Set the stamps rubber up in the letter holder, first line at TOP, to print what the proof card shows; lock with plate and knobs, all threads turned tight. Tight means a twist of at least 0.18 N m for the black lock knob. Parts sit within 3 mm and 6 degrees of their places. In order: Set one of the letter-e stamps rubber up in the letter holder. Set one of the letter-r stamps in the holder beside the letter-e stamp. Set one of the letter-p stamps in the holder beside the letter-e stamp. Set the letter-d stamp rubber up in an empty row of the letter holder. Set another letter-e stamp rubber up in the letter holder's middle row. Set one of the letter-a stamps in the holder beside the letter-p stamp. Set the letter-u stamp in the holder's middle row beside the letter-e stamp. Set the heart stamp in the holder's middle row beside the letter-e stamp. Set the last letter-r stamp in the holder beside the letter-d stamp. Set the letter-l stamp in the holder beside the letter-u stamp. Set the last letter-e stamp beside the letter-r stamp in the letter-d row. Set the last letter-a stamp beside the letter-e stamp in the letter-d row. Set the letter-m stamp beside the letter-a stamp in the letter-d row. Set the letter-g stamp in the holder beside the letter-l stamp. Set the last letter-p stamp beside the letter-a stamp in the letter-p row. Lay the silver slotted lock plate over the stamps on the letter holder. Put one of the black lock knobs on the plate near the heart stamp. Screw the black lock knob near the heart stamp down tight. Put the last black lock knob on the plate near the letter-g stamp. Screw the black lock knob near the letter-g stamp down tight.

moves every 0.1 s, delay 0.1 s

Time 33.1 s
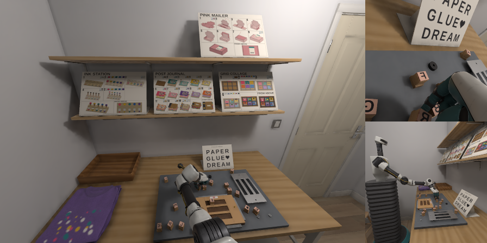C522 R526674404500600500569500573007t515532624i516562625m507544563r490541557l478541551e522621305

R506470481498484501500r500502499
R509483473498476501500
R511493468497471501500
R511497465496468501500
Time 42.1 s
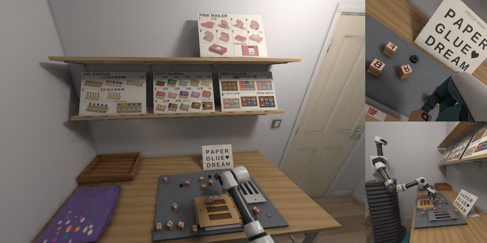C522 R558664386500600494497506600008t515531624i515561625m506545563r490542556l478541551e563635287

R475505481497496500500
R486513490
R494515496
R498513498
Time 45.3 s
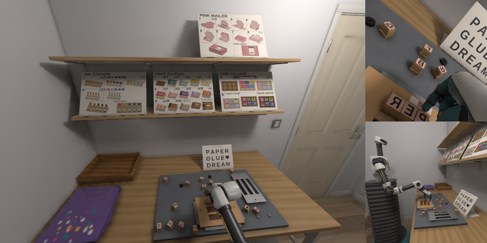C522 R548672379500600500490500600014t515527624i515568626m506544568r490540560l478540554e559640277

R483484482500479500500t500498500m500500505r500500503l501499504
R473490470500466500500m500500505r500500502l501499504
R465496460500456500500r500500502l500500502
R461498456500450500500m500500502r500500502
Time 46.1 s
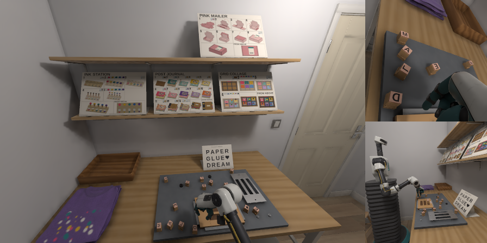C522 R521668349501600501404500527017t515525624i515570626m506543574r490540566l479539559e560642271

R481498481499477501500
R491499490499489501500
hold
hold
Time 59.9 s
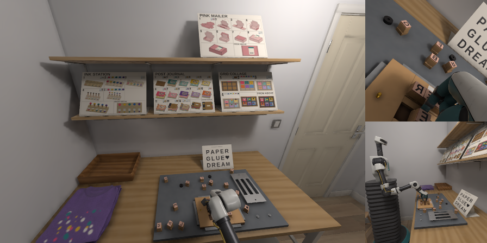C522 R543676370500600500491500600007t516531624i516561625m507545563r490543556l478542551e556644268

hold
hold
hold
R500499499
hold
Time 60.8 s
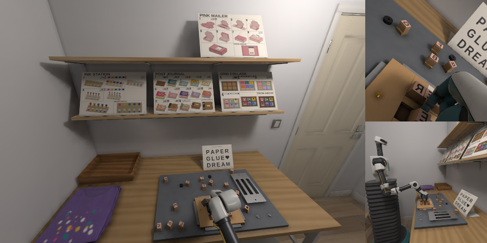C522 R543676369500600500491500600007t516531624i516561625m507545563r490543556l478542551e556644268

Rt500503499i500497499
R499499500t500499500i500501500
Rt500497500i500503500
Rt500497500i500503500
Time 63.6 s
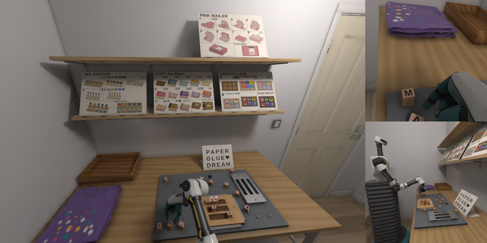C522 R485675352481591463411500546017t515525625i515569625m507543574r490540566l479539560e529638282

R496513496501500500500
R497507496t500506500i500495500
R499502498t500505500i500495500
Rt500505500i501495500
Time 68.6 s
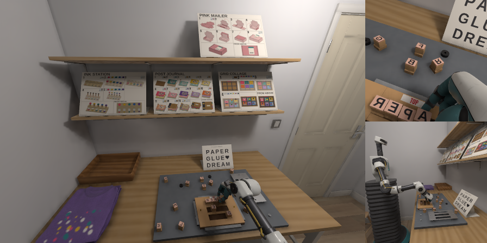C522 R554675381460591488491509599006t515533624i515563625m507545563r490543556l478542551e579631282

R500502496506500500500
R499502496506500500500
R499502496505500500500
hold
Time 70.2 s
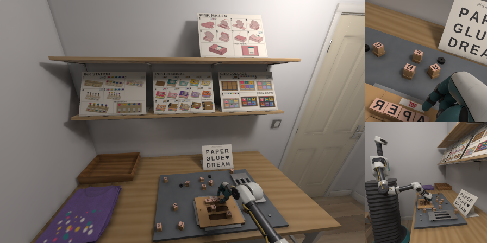C522 R555671381460591498497501600016t515526624i515569625m506544569r490542560l478540554e582631277

R514490503500531500500m500500502r500500502l501498503
R517496504500541500500m500500502r500500502l501499503
R519499505501547500500
R520499506501549500500m500500502r500500502l500500502
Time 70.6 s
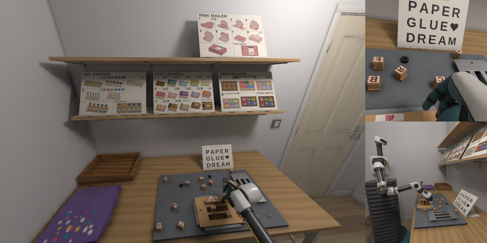C522 R563669384464591520551501586017t515525624i515569625m506544571r490541563l479539558e576636273

R520499507500551499500m500500502r500500502
R520499508500551499500m500500502
R519499509500551499500m500500502
R519499509499551499500m500500502r500499501
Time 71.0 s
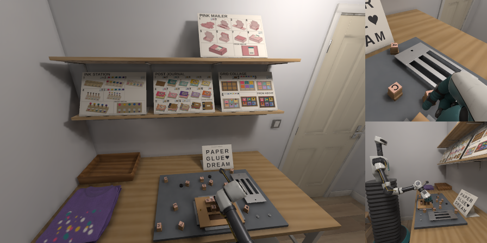C522 R574669388488591539596501528017t515525624i515569625m506544573r490541565l479539559e558638282

R517499508499547499500
R516499508500543499500
R513498506500534499500
R509497504499524500500
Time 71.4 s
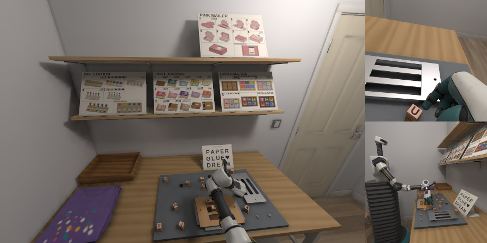C522 R581669391511591540596501471017t515525624i515569625m506544574r490540566l479539559e549631296

R504498501499514500500
R501498499500506500500
hold
hold
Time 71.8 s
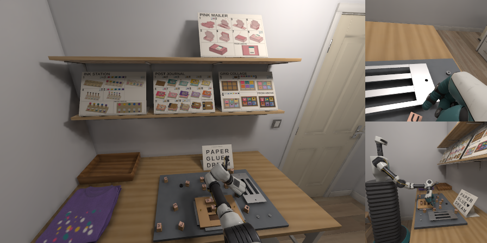C522 R583669392518591536589500454017t515525624i515569625m506544574r490540566l479539559e546624306

R500499499
R502507499
R505515499
R506518500
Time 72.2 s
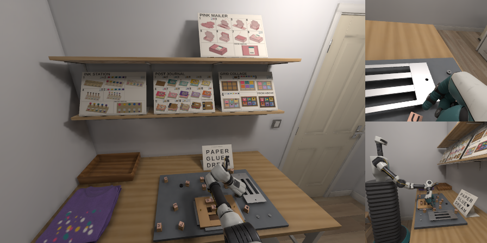C522 R585673392518592536589500455017t515525624i515569625m506544574r490540566l479539559e546623306

R505517502t500504500i500496500
R502512502
R500506501t500504500i500496500
R500501500t500504500i500496500
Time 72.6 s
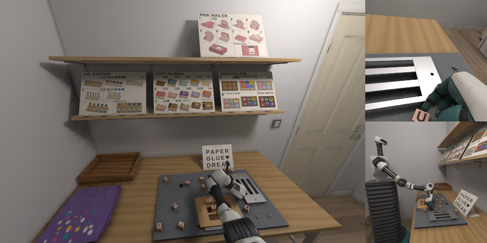C522 R586679393518591536589500455011t515528624i515566625m506544574r490540566l479539559e545621309

Rt500504500i500496500
Ri500495500
R499498498500501500500t500499500i500499500
Rt500505498i500495498m500500499
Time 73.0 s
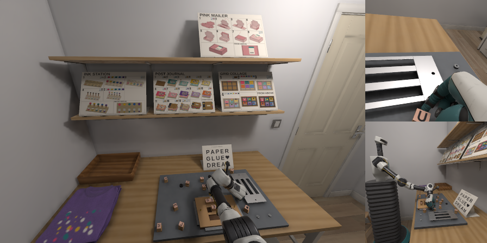C522 R586679393518591536589500454008t515530625i515563626m506544574r490540566l479539559e545620309

R499498499t501510497i502491497m500500497r500500497l501501498
Rt501513496i502488496
Rm500500497r500500497l501501497
Rm500500497r500500497
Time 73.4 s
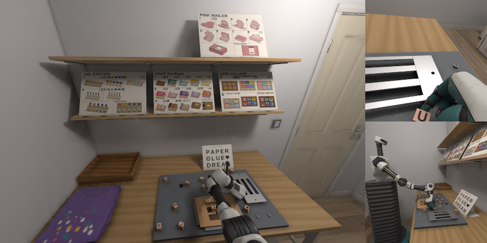C522 R586679393518591536589500454006t515532624i516562625m507544571r490540563l479540557e545620309

Rm500500497l500500498
R500498498m500500497r500500497l500500498
R500497497m500500497r500500497l500500498
hold
Rm500500497r500501497l500501498
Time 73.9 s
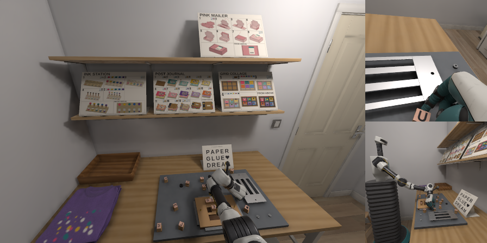C522 R586679393518592536589500454006t515532624i516562625m507544567r490540559l479540554e545620309

hold
Rm500500497l500501498
hold
R499496499m500501498r499501499l500501499
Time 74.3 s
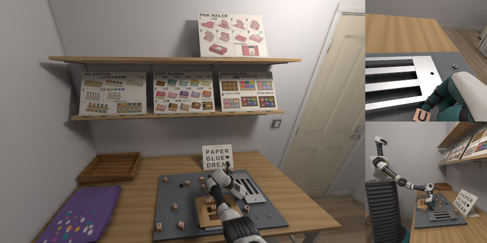C522 R586679393518592536589500454006t515532624i516562625m507544564r490541557l478541552e545620309

R499491499
R500485498
R499477497500498500500r500502499
R496468496500494500500
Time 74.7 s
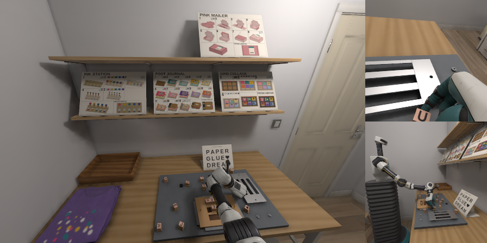C522 R586673393518591536589500455007t515532624i516562625m507545563r490542556l478542551e547622307

R492470493501486500500
R488481489501477501500
R484491486500470501500
R480495485500463502500
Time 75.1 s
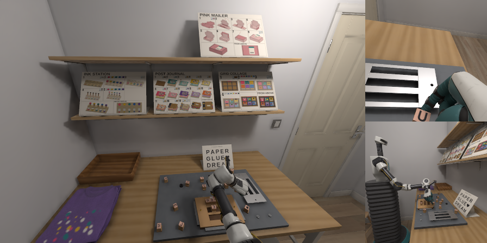C522 R581665389505591540599502485007t515532624i516562625m507545563r490543555l478542551e553633294

R478497483500458502500
R476498482500454502500
R474498482499451502500
R473498483499450503500
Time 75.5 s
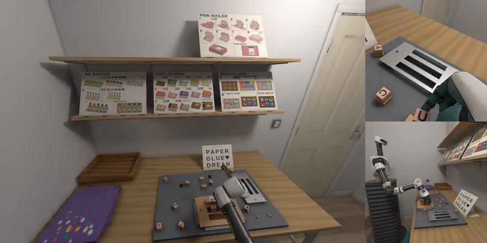C522 R570665382477592532587505549007t515532624i516562625m507545563r490543555l478542551e567639275

R472498484498450503500
R471499484498450502500
R471498485498450502500
R474499486498456502500
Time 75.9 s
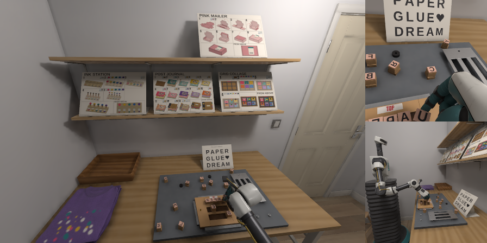C522 R557665374460592505531508595007t515532624i516562625m507545563r490543555l478542551e584633269

R478500489498464501500
R486506493498476501500
R493513497499488501500
R497515499
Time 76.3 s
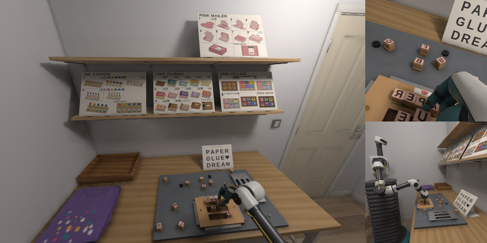C522 R551668370461591488493511599007t515532624i516562625m507545563r490543555l478542551e586631272

R499512500500499500500
R500506500
R499501500
hold
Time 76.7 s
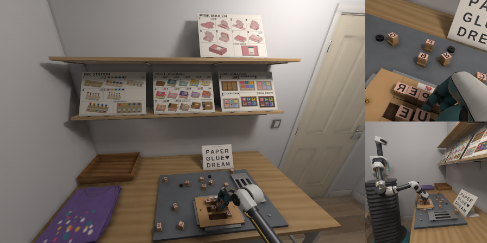C522 R551672370461591487492511599007t515532624i516562625m507545563r490543555l478542551e584632272

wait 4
R499499501
hold
hold
hold
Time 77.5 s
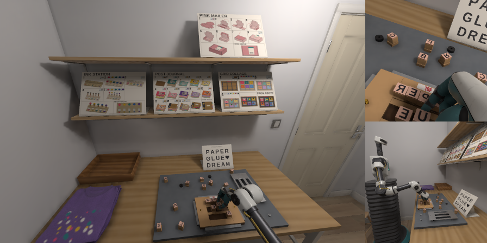C522 R551672370461591487492511599007t515532624i516562625m507545563r490543555l478542551e584632272

R499499499
R497501499
R496503499
R497503500
R499503502
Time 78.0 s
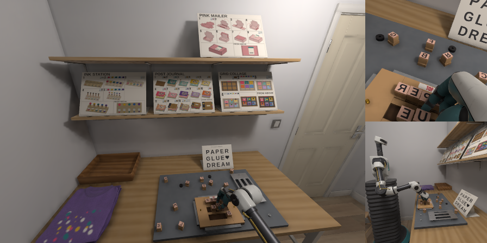C522 R550673370461591487492511599007t515532624i516562625m507545563r490543555l478542551e582633272

R499504502
R499503500503500501500
R499502498505500501500t502511497
R500502496506500500500
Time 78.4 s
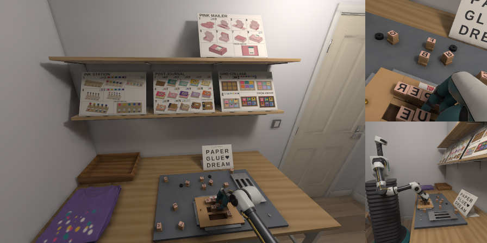C522 R550675371460591490492508599007t515532624i516562625m507545563r490543555l478542551e582634271

R499501496506500500500
R499501497504500501500
hold
hold
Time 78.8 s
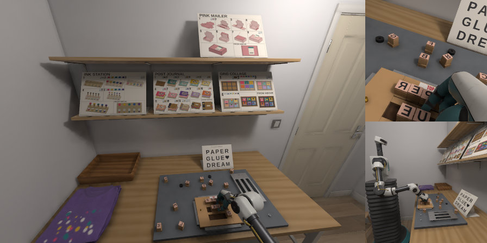C522 R550676370459591496492501600007t516532624i516562625m507545563r490543555l478542551e583634268

hold
hold
hold
R499499499
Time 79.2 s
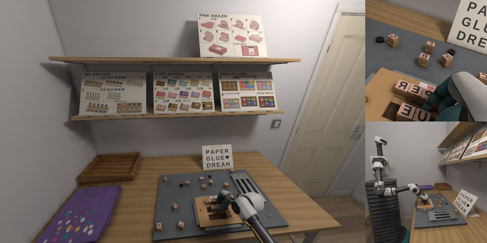C522 R550676370459591496492501600007t516532624i516562625m507545563r490543555l478542551e583634268

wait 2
Rt501506498i501494498
R499499500t500501500i500499500
Rt500498500i500502500
Rt500497500i500503500
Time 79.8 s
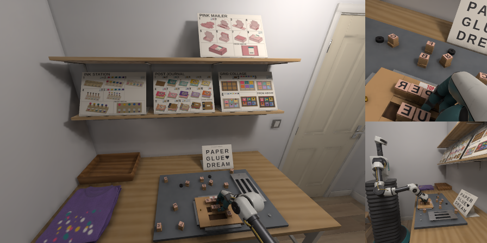C522 R550676370459591496492501600009t515531624i516563625m507545563r490543555l478542551e583634268

hold
R499497500
R499491500
R500484500500502499500t500498500i500503500
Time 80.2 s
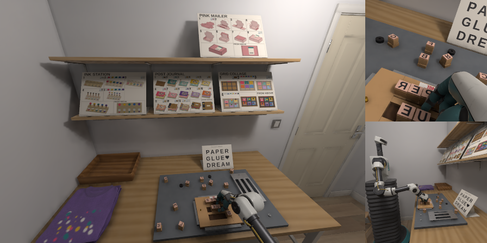C522 R550675370459591496492501600012t515529624i516565625m507545563r490543555l478542551e584633268

R503481499500508499500t500497500m500499505r500499502l500500502
R508483498500516500500i500503500m500498507r500498506l500499504
R514489497500528500500t500498500i499502500m500499508r500498504l501497505
R519496497500539500500t500498501m500500506r500499507l501498505
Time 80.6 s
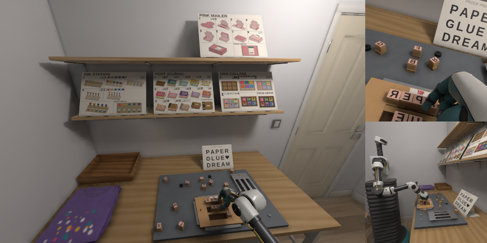C522 R554669370460591505517501599015t515526624i516568625m507543569r490541560l478540555e586633264

R522499496501545500500m499500504r500499505l500500503
R523499497501547499500r500499505l500500503
R523499497500548499500m500500502r500500502
R522500498500549499500r500500501
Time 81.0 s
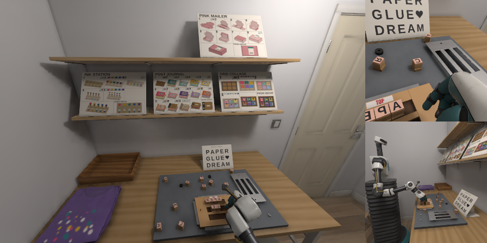C522 R565669370472591530575501566017t515524625i515569625m506543573r490540566l478539559e573641260

R522500498500549499500
R522499499500548499500
R522499499499549499500
R522499500499549499500
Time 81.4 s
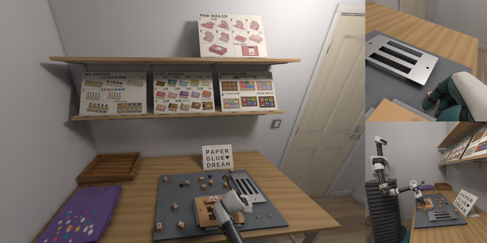C522 R576669369500591541600501499017t515524625i515569625m507543574r490540566l478539559e558643271

R521499500499546499500
R518499500499541500500
R514498500500531500500
R508498500500520499500
